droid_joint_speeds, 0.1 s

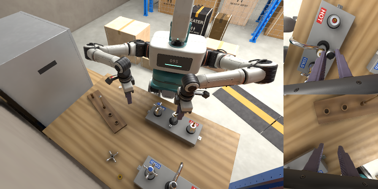R joints 108 53 -86 116 -72 101 -61, 383 -218 187, 0 1 -100, -81 -58 0, 41. L joints 121 27 -105 104 -64 84 -3, 411 88 175, 0 0 -100, 96 27 0, 26. Torso joints 341. Base. Camera 859 17 870, -60 -19 -78, -27 96 -3

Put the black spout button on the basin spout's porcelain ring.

[-0.06, 0.64, 0.08, -0.06, -0.13, 0.22, -0.69, 0.68, 0.05, -0.07, 0.08, 0.28, 0.05, -0.08, 0.34, 0.87, 0.000, 0.000, 0.000, 0.00]
